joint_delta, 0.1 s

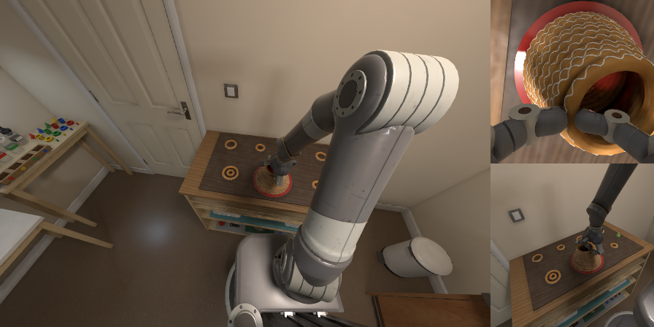R joints 15 20 15 133 -21 19 8, 497 -9 148, 20 0 -98, 98 1 20, 6, tips 0 -17 158, 30 105 172, 0 13 160, -30 106 171. Torso joints 861. Base. Camera 15 157 872, 61 0 -79, 0 -100 0

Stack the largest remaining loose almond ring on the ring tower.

R504495504500502505496494t500503499i500507496m500496498r500504497 B500500500
